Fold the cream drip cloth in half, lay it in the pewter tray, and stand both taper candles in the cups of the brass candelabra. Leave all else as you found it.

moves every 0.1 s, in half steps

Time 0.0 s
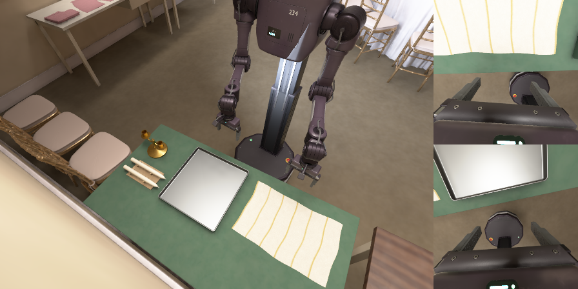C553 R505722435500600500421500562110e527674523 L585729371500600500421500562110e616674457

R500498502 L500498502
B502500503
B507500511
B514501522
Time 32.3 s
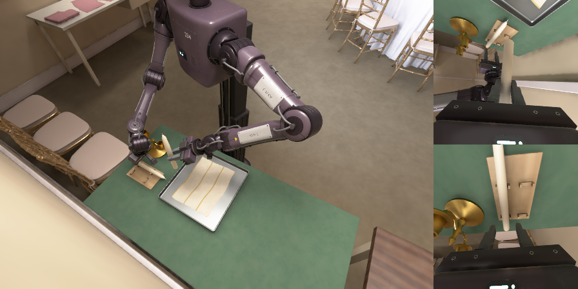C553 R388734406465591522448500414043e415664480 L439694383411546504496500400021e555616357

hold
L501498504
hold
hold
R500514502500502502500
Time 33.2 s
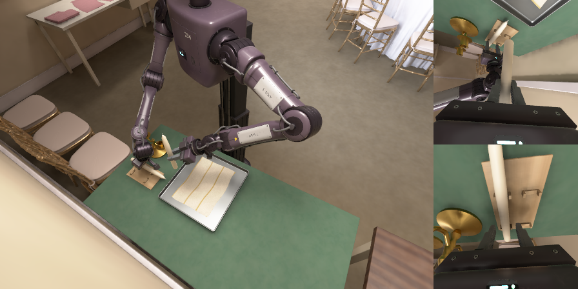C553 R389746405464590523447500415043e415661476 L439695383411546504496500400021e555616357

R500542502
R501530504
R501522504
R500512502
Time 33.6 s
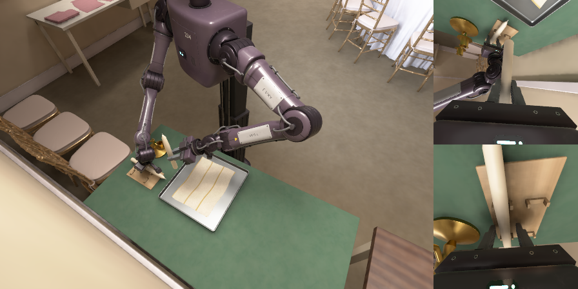C553 R389753405463590523447500415043e416660471 L439695383411546504496500400021e555616357

hold
hold
R501496504498500499460
R501498504500500498460
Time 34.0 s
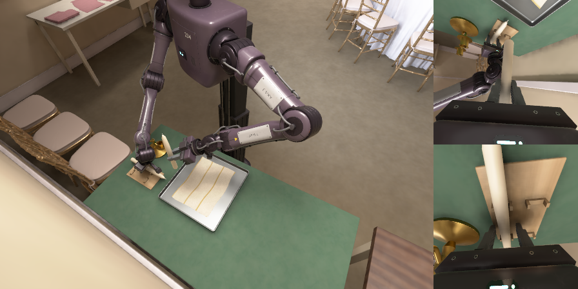C553 R389753405464591522447500415043e416660471 L439695383411546504496500400021e555616357

R501498504500500500460
hold
R501498504500500500472
hold
hold
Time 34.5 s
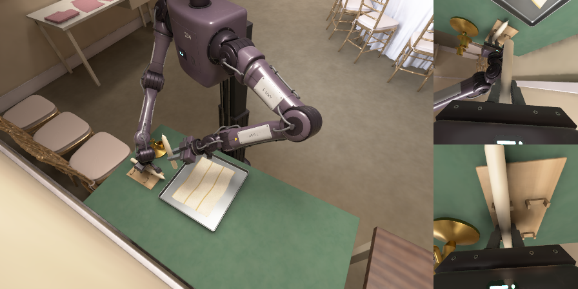C553 R389753405464590523448500415020e416660471 L439695383411546504496500400021e555616357

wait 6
R499500506
hold
hold
hold
R499478504
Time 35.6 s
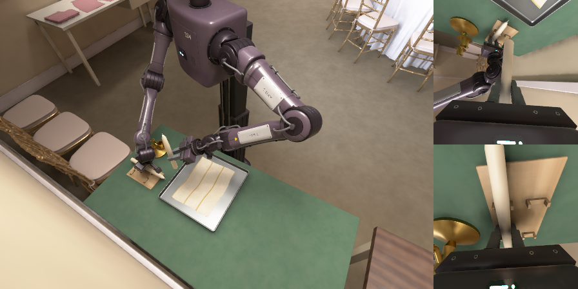C553 R389753406464590523448500415020e416660471 L439695383411546504496500400021e555616357

R499454506498502500500 L499498504
R495434512489508497500 L499498513
R489426523478516493500 L497498521
R479430540462526489500 L494496534
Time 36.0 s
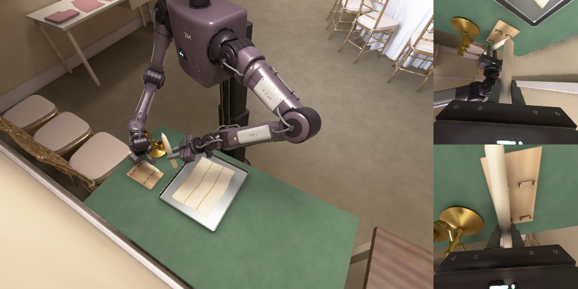C553 R387738408469594513440492420020e414665484 L438695386411546504496500400021e554617357

R472442554451536485500 L490496546
R471448560445540485500 L489498550500502500500
R475448559443540485500 L489498548
R482446560443540485500 L488498546
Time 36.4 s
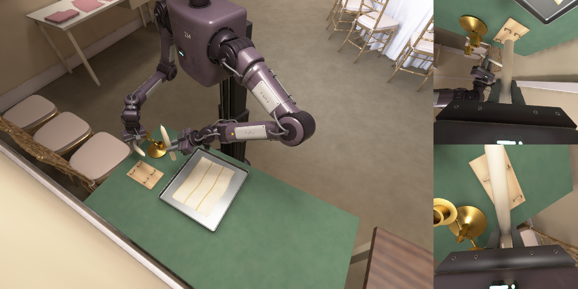C553 R381726421479596481418472449020e425672510 L435694396411546504495500400021e553624358

R486444563445540485500 L490498546
R492444568445540485500 L491498547
R495442571443540485500 L491498547500502500500
R500442576442542483500 L488498546
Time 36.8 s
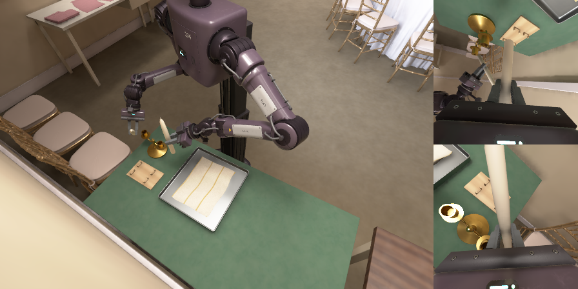C553 R379714436479583448405469489020e451672521 L433694406411546505494500400021e551632361

R507444579442542483500 L488498546
R513442581442540483500 L489498548500502502500
R518440582443538485500 L489498548
R521444579447536486500 L490498544
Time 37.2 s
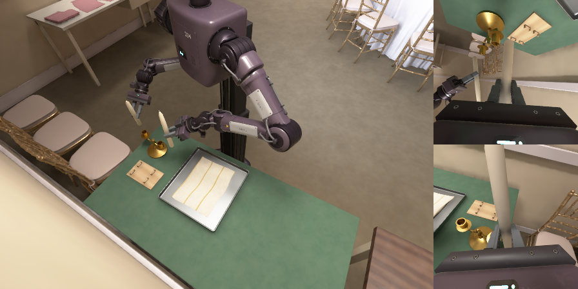C553 R382701454468559426405484528020e474666524 L430694416411545506493500400021e549640365

R521452571454532487500e573456513 L492498537
R517462553463524491500e553460522 L494498528
R511474536474516494500e535472516 L496498519
R507488519487508497500
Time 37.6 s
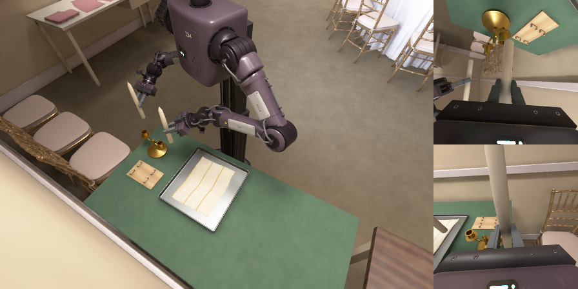C553 R385694464459543419411499545020e486658527 L429694421411545506493500400021e547646369

hold
hold
hold
R500498502
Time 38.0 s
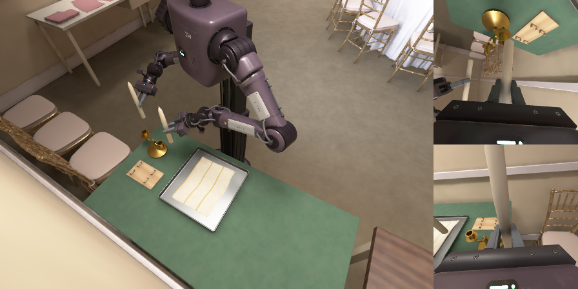C553 R385694464459543419411499545020e487657527 L429694421411545506493500400021e547646369

R502500491 L491500506
R504502472e500502492 L474502512
R503504452e500500500 L453504518
R504506433e494500510 L436506524
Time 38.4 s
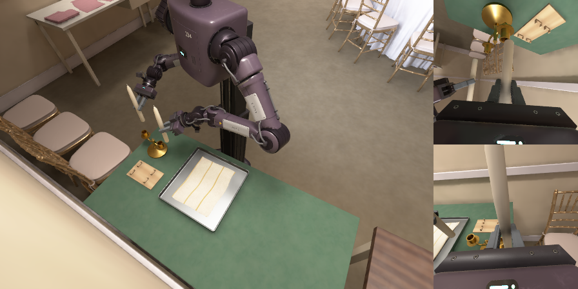C553 R386695456459542419411499545020e487657526 L421695424411545506493500400021e543651371

R506512431e495504503 L434512524
R507518443e495506495 L447518521
R506522464e489504507 L468524514
R505526486e489502515 L489526507
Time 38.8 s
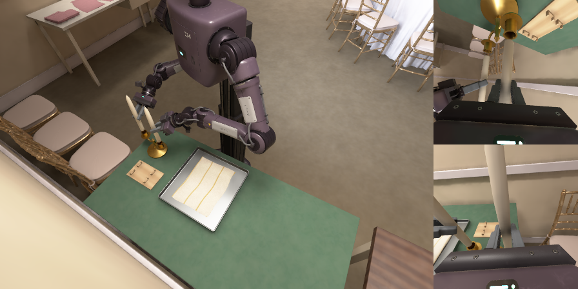C553 R386699445459543419411499545020e485658527 L411700427411545506493500400021e533659376

R504520499e494502510 L501520504
R505508503 L503508503
R502500501
hold
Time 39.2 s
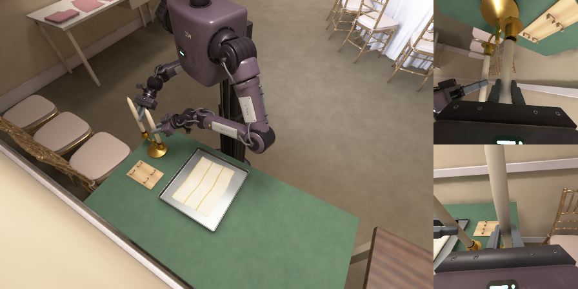C553 R387701445459542419411499545020e484659528 L411702428411545506493500400021e533660377

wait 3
R502498501
L502498500
R502500500
hold
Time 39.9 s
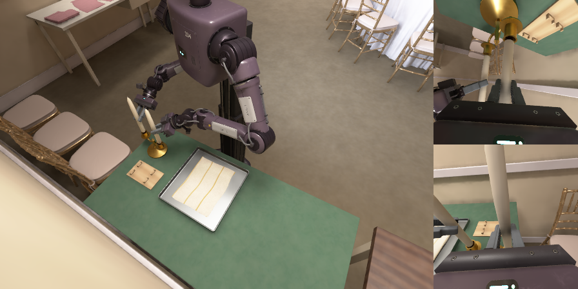C553 R387701445459543419411499545020e484659528 L411702427411545506493500400021e533660377

hold
hold
R502502501500500498500 L502500501
R502508501 L502502501
R502510501
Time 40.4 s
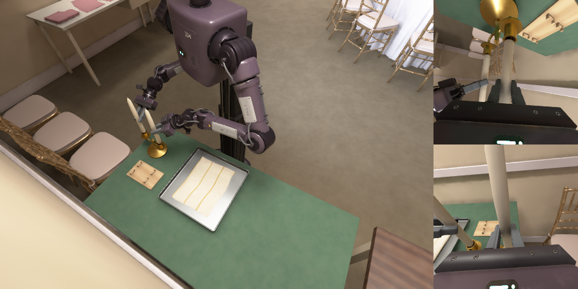C553 R387703445459543419411500545020e484659528 L411702427411545506493500400021e533660377

R502510501 L500504502
R502510501 L500506502
R502510501 L502508501
R502508501 L502510501498500499500
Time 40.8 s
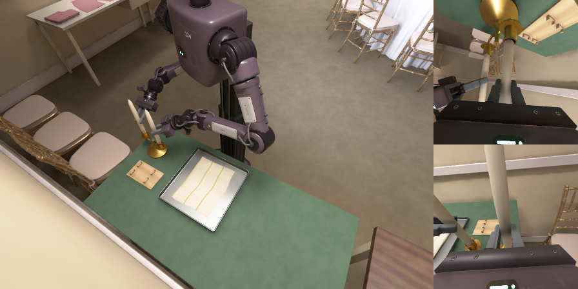C553 R387705445459543419411500545020e483659528 L411703427411545506493500400021e533660377

R500508502 L502512501
R500510502 L502510501500500500500
R502510501 L502510501
R502510501 L502510501
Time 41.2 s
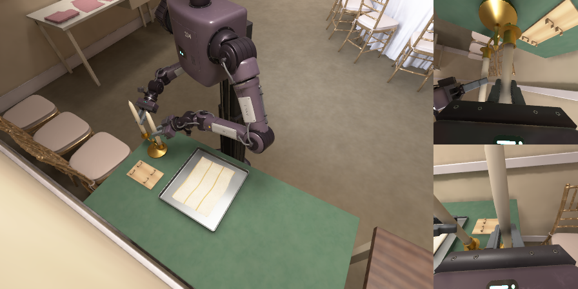C553 R387708445459543419411500545020e483660528 L411706427411546506493500400021e532660378

R502510501 L503510503
R500510502 L503510503
R500510502 L502510501
R502510501 L502510501
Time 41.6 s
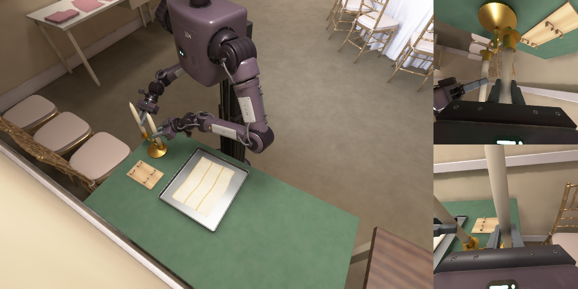C553 R387710445459543419411500545020e482660528 L411708427411545506493499400021e532661379

R502510501 L500506502
hold
hold
R500500500500500500500
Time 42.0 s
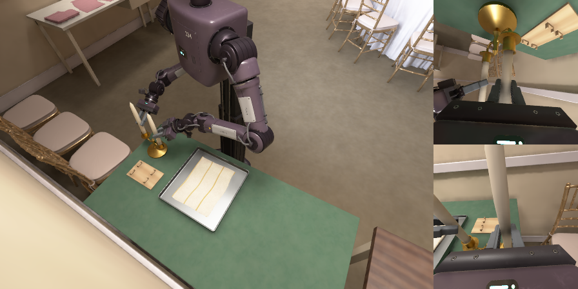C553 R387710445459542419411500545020e482660528 L411709427411545506493499400021e532661379

hold
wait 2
R502498501500500500500
hold
hold
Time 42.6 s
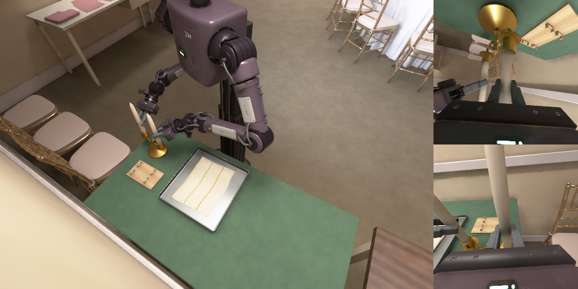C553 R387709445459543419411500545020e482660528 L411709427411546506493500400021e532661379

hold
hold
R500500502500500500529 L502500501500500500529
hold
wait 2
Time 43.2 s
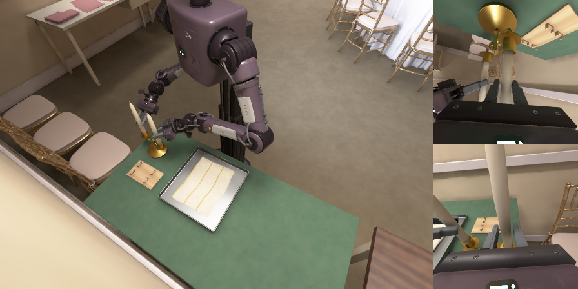C553 R387710445459543419411500545037e482660528 L411710427411546506493500400035e532661379

hold
hold
hold
hold
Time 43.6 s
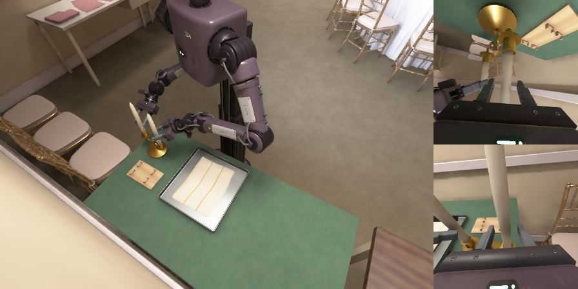C553 R387710445459543419411500545049e482660528 L411710427411546506493500400050e532661379

R506498509500500500520 L509496502500500500520
R514500523 L527492500
R522496542 L547488499
R533488558 L567484498
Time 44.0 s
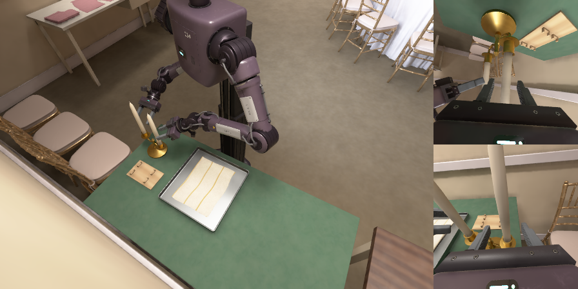C553 R390709451459543419411500545069e485657531 L418708427411546506493500400050e536659377

R537480567 L577480496
R535480568 L577480496
R531484558 L565484497
R521488542 L547488497
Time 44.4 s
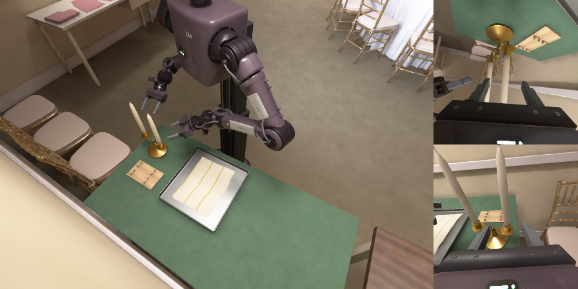C553 R397705465459543419411500545069e492648538 L434704426411546506493500400070e547650373

R510492526 L527492500
R505498511 L510498500
hold
hold
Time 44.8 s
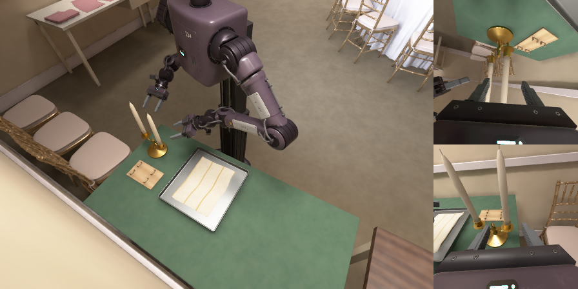C553 R398705467459543419411500545069e493645539 L436703426411546506493500400070e549648372

hold
hold
hold
hold
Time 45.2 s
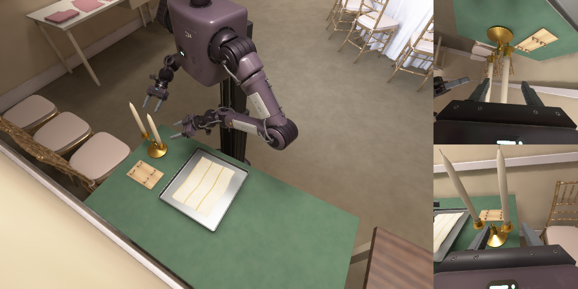C553 R398705467459543419411500545069e493645539 L436703426411546506493500400070e549648372

hold
hold
hold
hold
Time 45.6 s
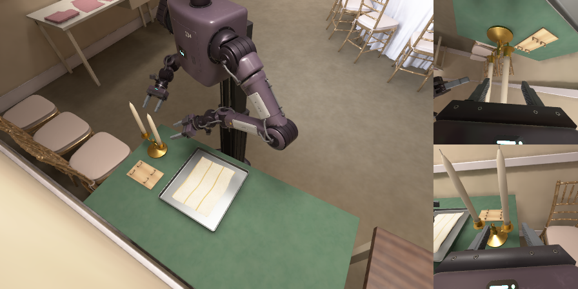C553 R398705467459543419411500545069e493645539 L436703426411546506493500400070e549648372

done
